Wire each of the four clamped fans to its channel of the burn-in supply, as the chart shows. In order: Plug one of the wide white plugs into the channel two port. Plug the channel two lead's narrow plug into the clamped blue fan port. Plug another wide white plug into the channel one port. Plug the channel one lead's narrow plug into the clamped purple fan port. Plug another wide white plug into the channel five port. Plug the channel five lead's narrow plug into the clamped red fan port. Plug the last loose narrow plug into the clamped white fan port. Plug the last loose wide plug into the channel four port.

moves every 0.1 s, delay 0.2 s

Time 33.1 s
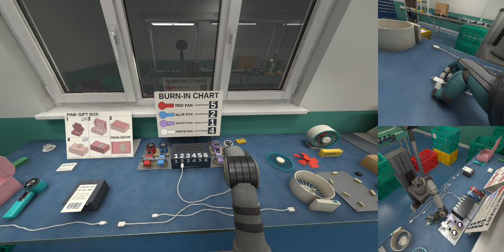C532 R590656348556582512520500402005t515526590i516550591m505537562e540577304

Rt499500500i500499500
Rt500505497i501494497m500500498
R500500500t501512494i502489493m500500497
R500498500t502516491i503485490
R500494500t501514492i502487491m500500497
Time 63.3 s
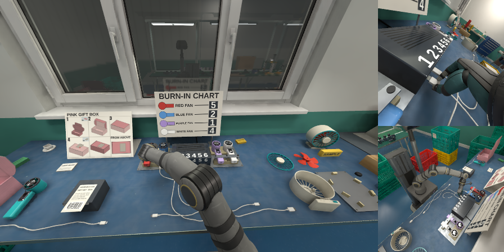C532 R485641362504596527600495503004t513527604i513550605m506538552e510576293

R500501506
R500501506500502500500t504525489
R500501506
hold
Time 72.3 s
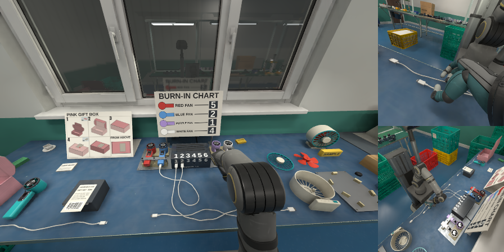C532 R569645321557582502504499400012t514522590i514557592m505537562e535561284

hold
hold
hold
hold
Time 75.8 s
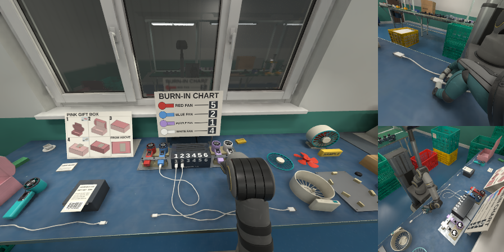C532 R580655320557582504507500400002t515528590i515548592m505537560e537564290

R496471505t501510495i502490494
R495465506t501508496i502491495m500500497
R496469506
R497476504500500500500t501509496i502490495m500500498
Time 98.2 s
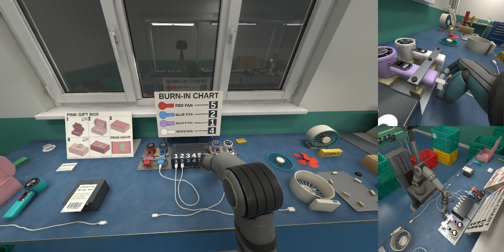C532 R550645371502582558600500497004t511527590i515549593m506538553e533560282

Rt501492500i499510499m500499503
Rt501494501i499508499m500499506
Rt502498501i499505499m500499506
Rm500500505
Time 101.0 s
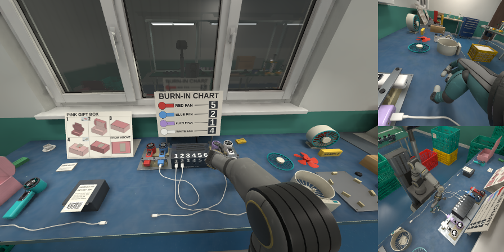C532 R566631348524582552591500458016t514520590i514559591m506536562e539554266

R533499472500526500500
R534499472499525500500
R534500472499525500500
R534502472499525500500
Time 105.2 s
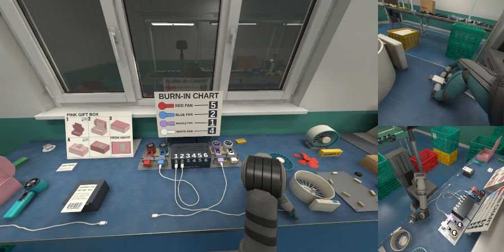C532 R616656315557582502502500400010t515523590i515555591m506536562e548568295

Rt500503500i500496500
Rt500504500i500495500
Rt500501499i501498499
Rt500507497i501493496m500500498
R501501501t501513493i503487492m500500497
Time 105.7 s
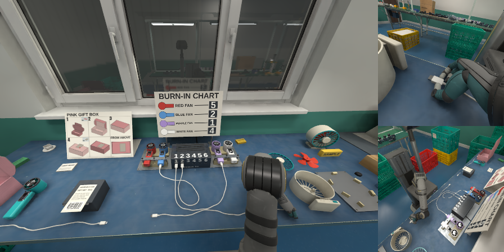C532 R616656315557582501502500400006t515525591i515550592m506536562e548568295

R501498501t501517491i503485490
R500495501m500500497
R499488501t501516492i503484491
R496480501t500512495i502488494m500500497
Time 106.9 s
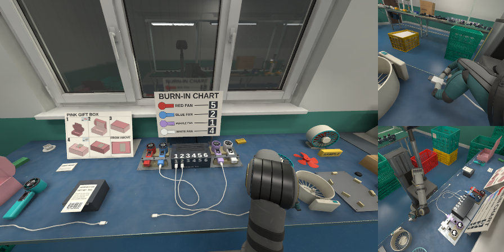C532 R613641316557582502502500400005t515526590i515550592m506537553e546562287

hold
R491497503500495500500
R481494506500490500500
R468490511500484500500
R460488514500480500500t501509496i502491495
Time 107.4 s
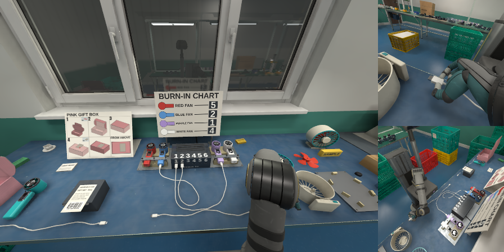C532 R612641316557582503505500400005t515526590i515550592m506538553e545561285

R454487516500478500500t501511495i503489494
R451487516500476500500t501513494i503487492
R451488516499476500500t501514493i501486491
R451490516499476500500t502516491i500485489
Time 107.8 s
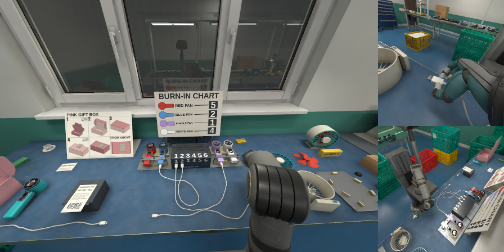C532 R599637321555582516528500404005t515526590i519549592m506538553e541557275

R451492516499476500500t502518490i503483488
R450494516500476501500
R450496516500476501500t502518490
R450497516500476501500
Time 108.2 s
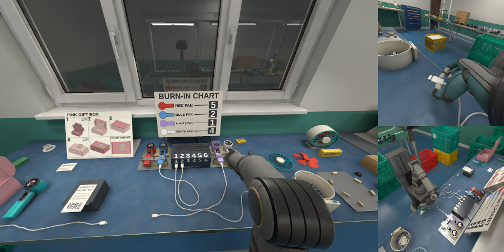C532 R582633327549582530553499415005t514526590i516550592m506538553e540555267

R450498517500476500500
R450499516500476500500
R450500517500475500500
R450502517500475501500t503516492i503485490
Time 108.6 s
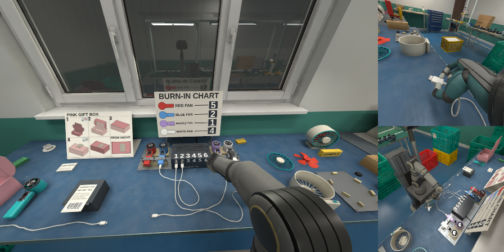C532 R564632333538582543575500434005t514526590i516550592m506538553e538554264

R451503517500475501500t502514493i502486491
R451505517500476501500t502509496i502490494m500501499
R452507518500476500500t501507497i502492495
R452509519500476500500
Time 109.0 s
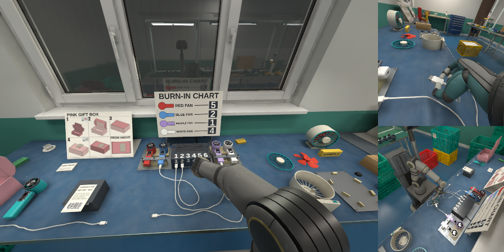C532 R547633339525582552591500458004t515526590i516549592m506538553e537554263

R454513520500476500500t501508497i501491495
R456516520500476501500t501510496i501490494m500499501
R464516518500479501500t501512494i501488492
R472513514500483501500t502514493i501486491
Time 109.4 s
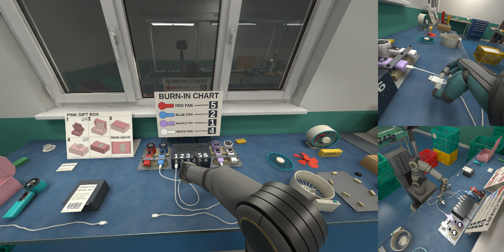C532 R531636345510582556599499484005t515526590i517549592m506539552e533555267

R482509510500489500500t502516492i501485490
R488506506500493500500t502515493i501486491
R493503504500496500500t502510496i501490494m500501499
Rt501508497i500492495
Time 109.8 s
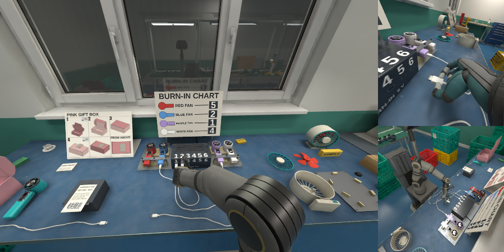C532 R521641349499582557600499502005t515526590i517549592m506538553e531556270

R499500501500499501500
Rt501508497
hold
hold
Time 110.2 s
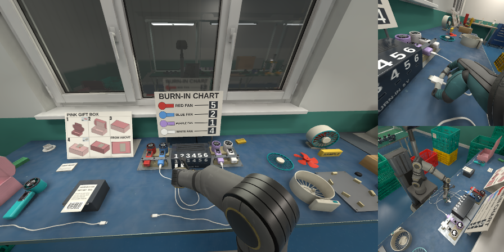C532 R519641350497582557600500505006t515526590i515550592m506539552e531556270

hold
R501504509500500499500t501510496i502491495m500499501
R501507518500500498500t501510495i502490494
R501510527500500497500t501511495i502489494
R500509530
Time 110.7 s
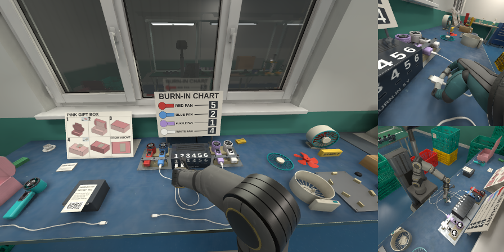C532 R519642351497582557600500505005t515526590i515549591m506538552e529557272

R500507527501500498500e487511519
R500504522
R500501515
R500499509500500500500
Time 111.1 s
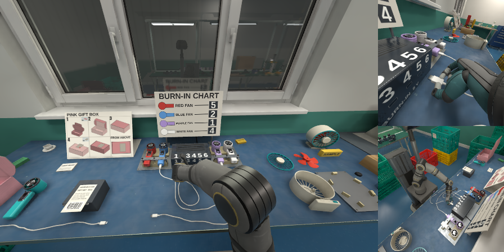C532 R519645361500582557600497505005t515526590i515549591m506538553e525560279

R501499505
hold
R501500501
hold
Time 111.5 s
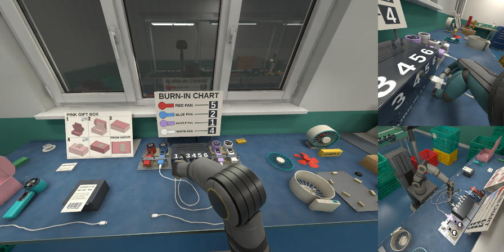C532 R519645364500582557600496505005t515526590i515549591m506538553e525561280

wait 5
R501500501
hold
R501500503
R500500504
R500500505
R500500505
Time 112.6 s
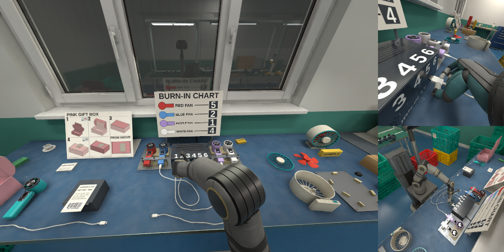C532 R519645364500582557600496505005t515526590i515549592m506538553e525561281

R500499505500501500500
R500499505500502500500t501513494i502488493
R499499506500503500500t502515493i503486492
R499500506500504501500t503517492i502484490
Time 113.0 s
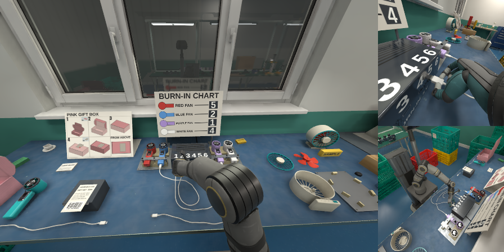C532 R519645366501582557600496504005t515526590i515549592m506538553e524562282

R498500506t504518490i501482487
Rt505521488i504480485
R500500504t505523486i505478483
hold
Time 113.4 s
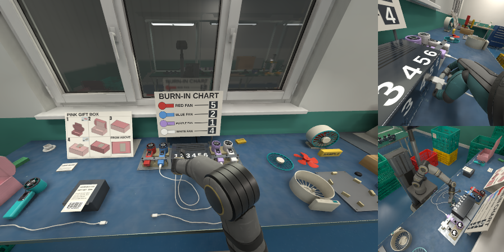C532 R519645367502582557600497500005t513526590i515550592m506538553e524563283

hold
hold
hold
R500500505500500500500
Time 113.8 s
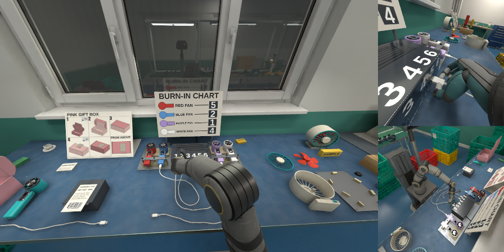C532 R519645367502582557600497500005t513526590i515550592m506538553e523563283

R499500507500501500500
R499500508
R498500508500502500500
R498501508500502500500
R498500508
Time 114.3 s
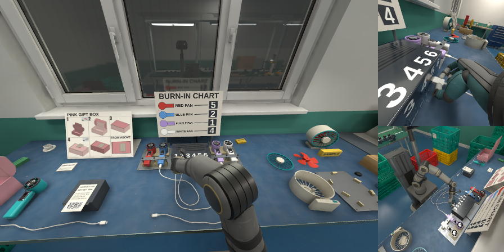C532 R519645368503582557600497499005t513526590i515550593m506538553e523563284

R498500508
R498500509
R498500510
hold
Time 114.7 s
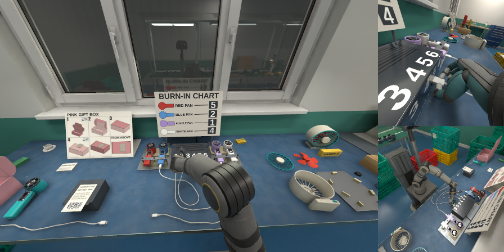C532 R519645368505582557600496497005t512527590i515550593m506538553e522564285

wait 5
R499500506
R500500504
R500500503
R500500502500500500500
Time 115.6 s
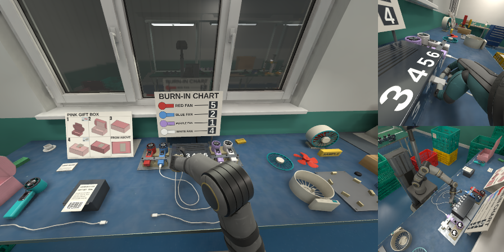C532 R517644375505582557600496497005t511527590i515551593m506538553e521563291

hold
hold
hold
Rt503512494i502487492
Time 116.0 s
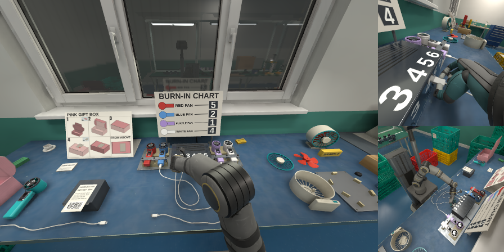C532 R519644368505582557600496497005t512527590i515551593m506538553e523564285

Rt499500500i500499500
Rt499499500i499501500
Rt500498500i499502500
Rt500497500i499502500
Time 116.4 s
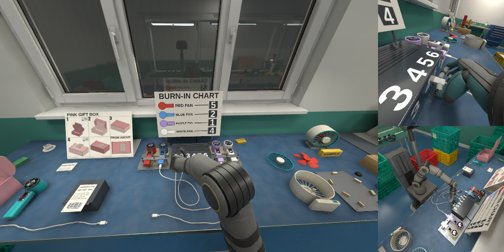C532 R519644368505582557600496497006t511526590i516551593m506538553e523564285

Rt500497500i499503500
Rt501494501i499508499m500499503
Rt502496501i499506499m500499506
Rm500499507
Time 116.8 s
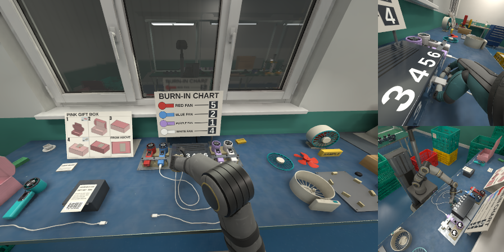C532 R518644369505582557600496497012t511522590i515556593m506537553e522564285

Rt502500500i500500499
R501496500m500500504
R501490499
R501480492
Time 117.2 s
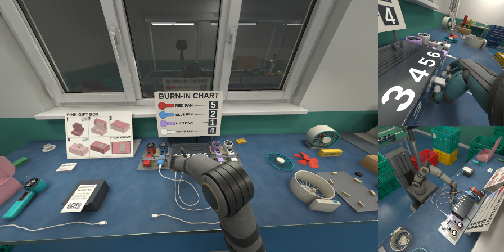C532 R518644369505582557600496497015t514520591i514559592m506536561e523564285

R502470481
R502467476
R502474477
R501484485
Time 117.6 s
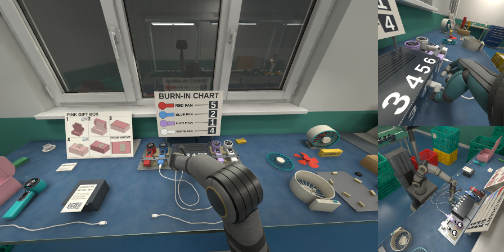C532 R519636364504582557600497497015t514520591i514559591m506536562e526560278

R501493492
hold
hold
hold
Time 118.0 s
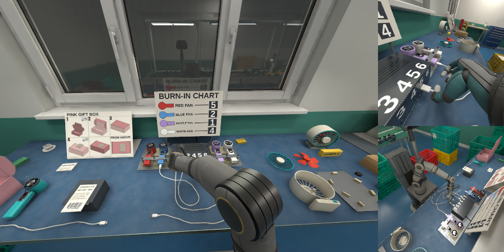C532 R519632360505582557600496497015t514520591i514559591m506536562e528558274

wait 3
B499502500
B497509500
R500499500 B493520500
B488531499
B484541499
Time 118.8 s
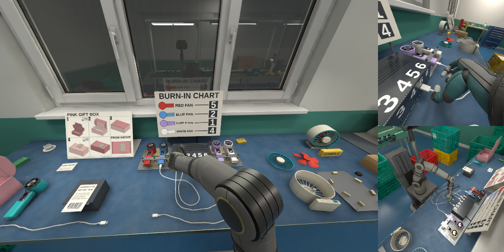C532 R517632359504582557600497497015t514520591i514559591m506536562e525558273

B481549499
B479557499
B477562499
B475566499
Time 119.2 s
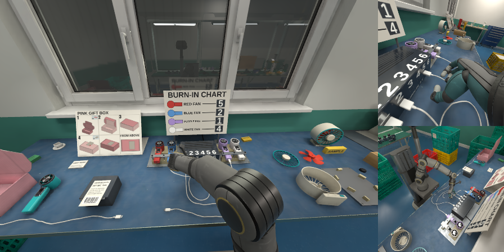C532 R513630368505582557600497496015t514520591i514559591m506536562e517556281

B474567499
B475567499
B476564499
B477560499
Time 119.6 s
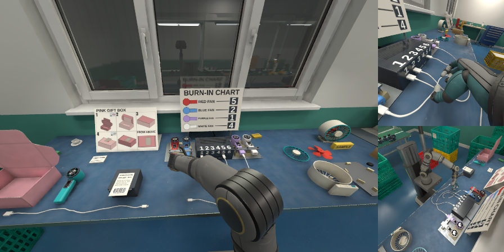C532 R512632363506582557600496494015t514520591i514559591m506536562e515558276

B479555499
B482548499
B486538500
B489528500
